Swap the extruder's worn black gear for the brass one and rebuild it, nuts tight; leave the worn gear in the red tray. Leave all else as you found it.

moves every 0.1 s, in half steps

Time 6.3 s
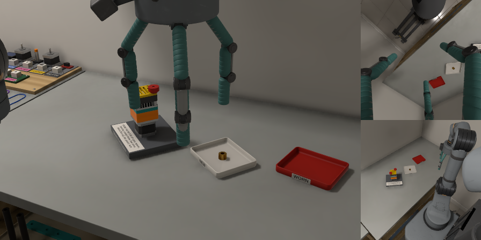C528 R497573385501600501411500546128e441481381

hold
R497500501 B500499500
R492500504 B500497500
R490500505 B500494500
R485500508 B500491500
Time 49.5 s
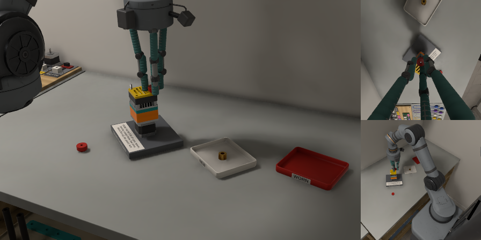C528 R481602484500600500530500405023e457497440

R502500501500476500500
hold
hold
R502500501500548500510
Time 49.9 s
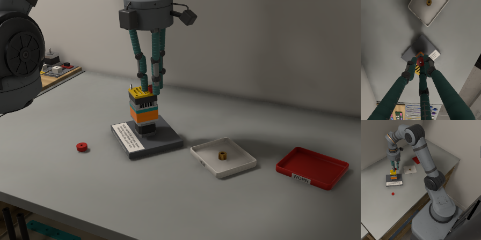C528 R481602484500600500531500405023e458497440

R502500501500596500508
R502500501501614498500
R498500499498616499500
R498500499498616499500
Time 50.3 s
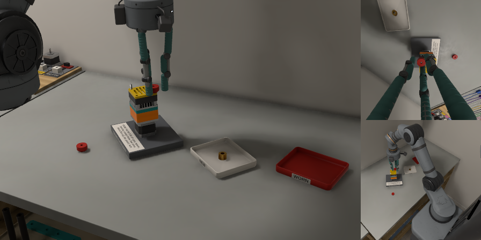C528 R482602484500600500449500414031e457497441

R497500501500614500500
R498500499501614498500
R501500498501616498500
R500500500500614500500
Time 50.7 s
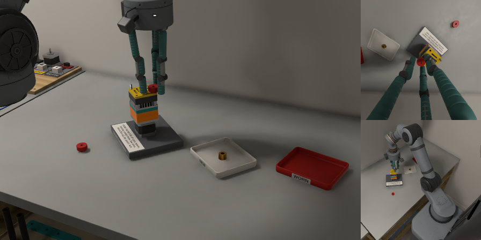C528 R482602484500600500401500483031e455496442

R499500502500614500500
R500500500501614498500
R500500500501614498500
R500500500500616500500
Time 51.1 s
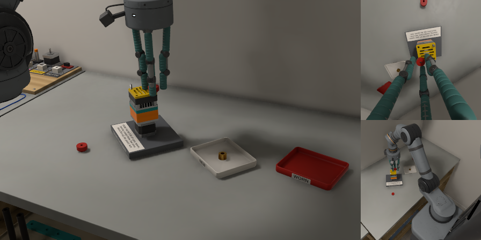C528 R482602484500600500423500563031e454496443

R500500500500616500500
R500500500498614499500
R498500499498614499500
R500500500501614498500e496498501
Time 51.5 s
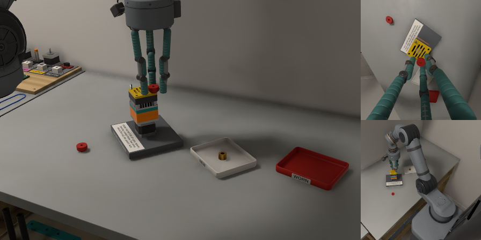C528 R481602484499600500498500600031e452496445

R500500500501614498500
R500500500501614498500
R500500500499616497500
R497500501498616499500
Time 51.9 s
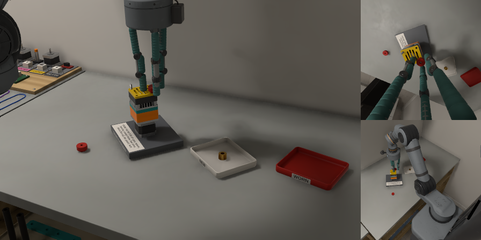C528 R481602484500600500575500567031e451496446

R500500500500614500500
R502500501501614498500
R500500500499614497500
R498500499499614497500
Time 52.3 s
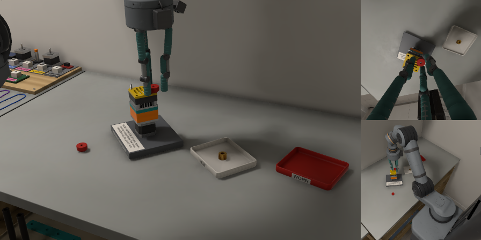C528 R482602484500600500599500487031e449496447

R500500500501606498500
R500500500500568500500
R500500500500516500484
R500500500500454500500
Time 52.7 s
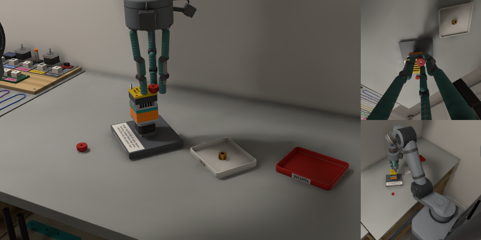C528 R482602484500600501589500454030e447497448

R500500500500404500500
R500500500500384500500
R500500500499380502500
R500500500499380502500
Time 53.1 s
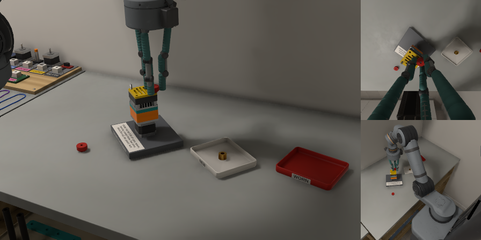C528 R482602484500600500593500537024e449496447

R500500500499382502500
R500500500500382500500
R500500500500380500500
R500500500499380502500
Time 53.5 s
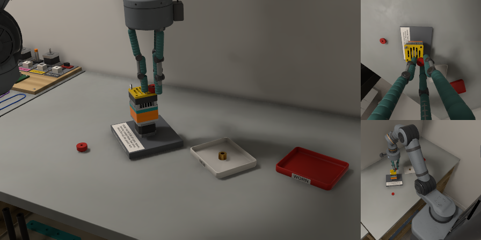C528 R482602484500600500529500596023e451496446

R500500500499382502500
R500500500499382502500
R500500500499380502500
R500500500499380502500
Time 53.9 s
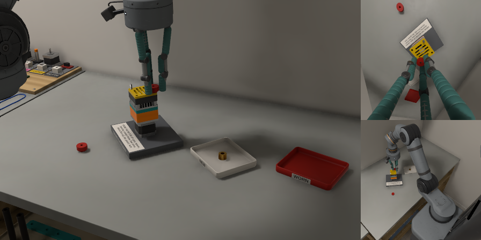C528 R482602484501600500444500583023e453495444

R500500500499382502500
R500500500499382502500
R500500500499380502500
R500500500499380502500
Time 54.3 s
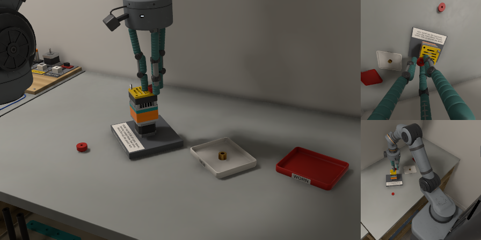C528 R481602484501600501400501508023e454495443

R500500500497382501500
R500500500497382501500
R502500501497380501500
R502500501499380502500
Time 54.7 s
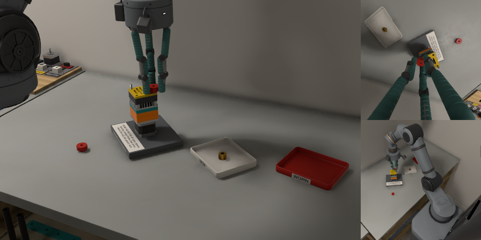C528 R481602484500600500431500427023e456496442

R502500501499380502500
R502500501500382500490
R502500501500382500500
R502500501499380502500
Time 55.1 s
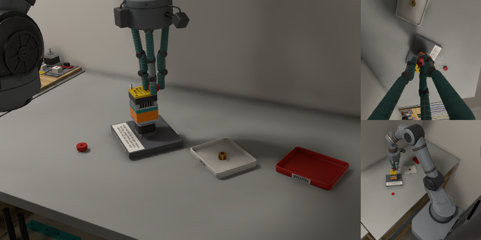C528 R481602484500600500514500401023e457497440

R502500501499388502500
R502500501500430500500
hold
hold
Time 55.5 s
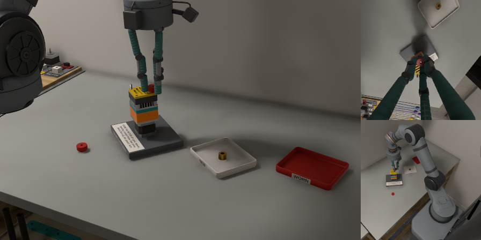C528 R481602484500600500553500415023e458497440

R502500501500500500500
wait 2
R502500501500546500510
R502500501500592500508
R499500502501610498500
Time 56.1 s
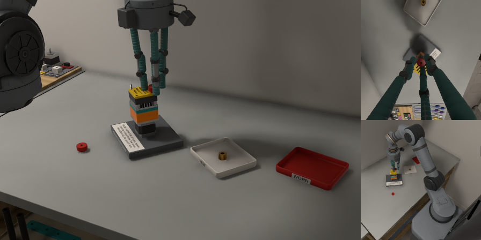C528 R482602484500600500513500401031e457497440

R497500501501610498500
R498500499500610500500
R499500497500610500500
R500500500500610500500
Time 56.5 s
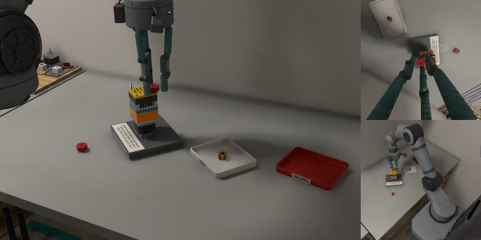C528 R482602484500600500436500423031e456496441

R499500502500610500500
R500500500499610497500e499500502
R501500498499610497500
R501500498500610500500
